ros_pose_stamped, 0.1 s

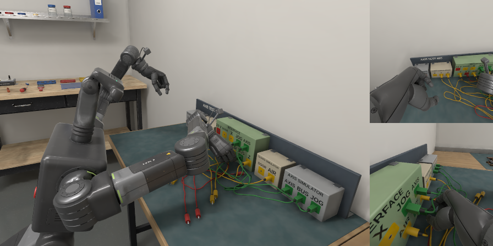R 668 3 39, 57 4 -82, 6 -100 0, 0, tips 14 38 123, 16 59 125, 6 44 69, -10 41 61, -21 40 56. L 449 310 272, 21 -43 -88, -89 -45 1, 14, tips 15 -26 125, 15 -67 125, 6 -43 74, -10 -40 66, -21 -39 60. Base. Camera 165 -761 531, 33 88 -35, 94 -34 2
right_pose: {position: {x: 0.6678, y: 0.0029, z: 0.0388}, orientation: {x: -0.954, y: -0.030, z: -0.300, w: 0.009}}
right_gripper: {position: 0.0000}
right_thumb: {thumb_x: 0.0142, thumb_y: 0.0379, thumb_z: 0.1231}
right_index: {index_x: 0.0158, index_y: 0.0586, index_z: 0.1248}
right_middle: {middle_x: 0.0062, middle_y: 0.0440, middle_z: 0.0695}
right_ring: {ring_x: -0.0099, ring_y: 0.0415, ring_z: 0.0613}
right_little: {little_x: -0.0214, little_y: 0.0397, little_z: 0.0561}
left_pose: {position: {x: 0.4492, y: 0.3100, z: 0.2716}, orientation: {x: 0.825, y: -0.508, z: 0.208, w: 0.133}}
left_gripper: {position: 0.0138}
left_thumb: {thumb_x: 0.0149, thumb_y: -0.0263, thumb_z: 0.1246}
left_index: {index_x: 0.0153, index_y: -0.0668, index_z: 0.1253}
left_middle: {middle_x: 0.0063, middle_y: -0.0434, middle_z: 0.0741}
left_ring: {ring_x: -0.0097, ring_y: -0.0400, ring_z: 0.0659}
left_little: {little_x: -0.0211, little_y: -0.0392, little_z: 0.0599}
base: {forward: 0.0000, left: 0.0000, turn_left: 0.000}

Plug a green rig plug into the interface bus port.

right_pose: {position: {x: 0.6651, y: 0.0030, z: 0.0415}, orientation: {x: -0.953, y: -0.032, z: -0.300, w: 0.010}}
right_gripper: {position: 0.0130}
right_thumb: {thumb_x: 0.0156, thumb_y: 0.0274, thumb_z: 0.1247}
right_index: {index_x: 0.0149, index_y: 0.0651, index_z: 0.1256}
right_middle: {middle_x: 0.0062, middle_y: 0.0441, middle_z: 0.0714}
right_ring: {ring_x: -0.0099, ring_y: 0.0414, ring_z: 0.0624}
right_little: {little_x: -0.0208, little_y: 0.0395, little_z: 0.0584}
left_pose: {position: {x: 0.4471, y: 0.3098, z: 0.2725}, orientation: {x: 0.825, y: -0.508, z: 0.209, w: 0.132}}
left_thumb: {thumb_x: 0.0154, thumb_y: -0.0260, thumb_z: 0.1245}
left_index: {index_x: 0.0150, index_y: -0.0674, index_z: 0.1253}
left_middle: {middle_x: 0.0062, middle_y: -0.0434, middle_z: 0.0742}
left_little: {little_x: -0.0213, little_y: -0.0397, little_z: 0.0593}
base: {forward: -0.0002, left: -0.0001, turn_left: 0.000}
